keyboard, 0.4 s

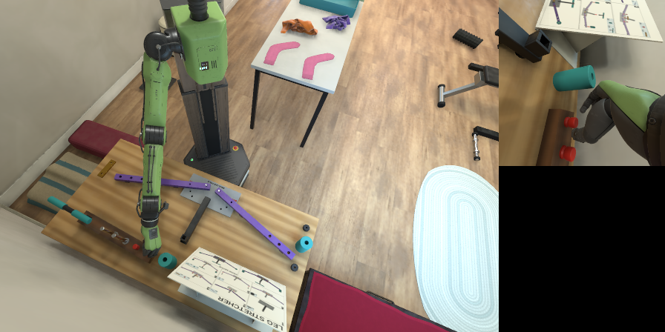R -374 1062 164, -52 79 -33, 54 0 -84, 22, tips 15 21 124, 15 72 125, 6 44 75, -10 40 66. Base. Camera 1139, 5 88 48, 100 -5 0

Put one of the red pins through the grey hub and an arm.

> a7 f16 s4
